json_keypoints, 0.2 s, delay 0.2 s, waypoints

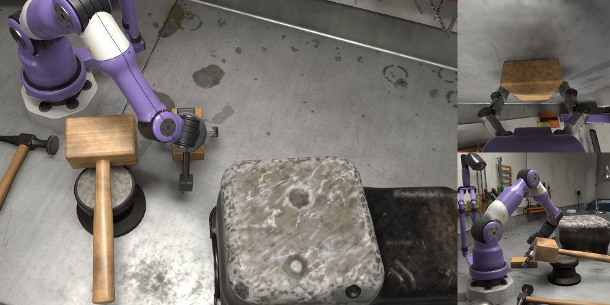R 186 198 914, -53 22 -82, -38 -93 0, 82. Camera 733 -14 1732, -48 27 -83, 44 90 4
{"arm": {"points": [250.0, 171.9, 1012.1, 205.4, 245.3, 914.0, 167.0, 150.9, 913.8]}}

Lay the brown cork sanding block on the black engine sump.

{"arm": {"points": [249.6, 172.8, 1012.5, 205.5, 245.7, 913.8, 166.6, 151.4, 914.2]}}
